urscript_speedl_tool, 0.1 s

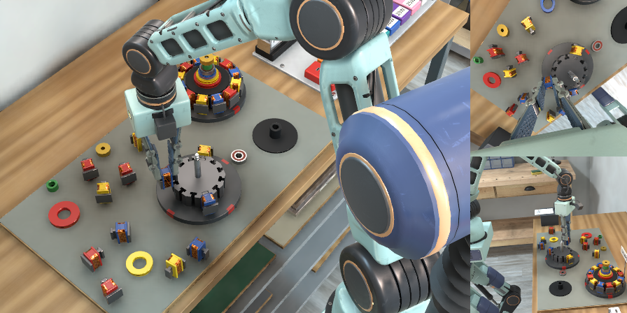R -125 989 793, -1 100 0, 94 1 35, 19. Base. Camera 1106, 0 77 64, 100 0 0

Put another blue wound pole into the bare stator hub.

speedl(in_tool([0.005, 0.001, 0.002, -0.04, -0.02, 0.00]), a=5)
rq_move(255)
set_base([0.000, 0.000, 0.00])
